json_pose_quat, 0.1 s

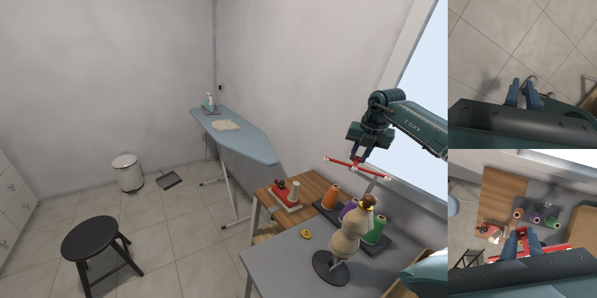R 452 -636 1107, 10 -15 -98, -83 -55 0, 21. L 61 353 487, 21 -1 -98, 49 -86 12, 15. Base. Camera 114 -29 1449, 81 -28 -51, -33 -95 0
{"right": {"position": [0.452, -0.636, 1.107], "rotation": [0.040, 0.877, -0.472, 0.080], "gripper": 0.021}, "left": {"position": [0.061, 0.353, 0.487], "rotation": [0.034, 0.960, 0.259, 0.103], "gripper": 0.015}, "base": [0.000, 0.000, 0.000]}

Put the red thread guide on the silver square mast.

{"right": {"position": [0.453, -0.647, 1.102], "rotation": [0.055, 0.800, -0.592, 0.074], "gripper": 0.015}}
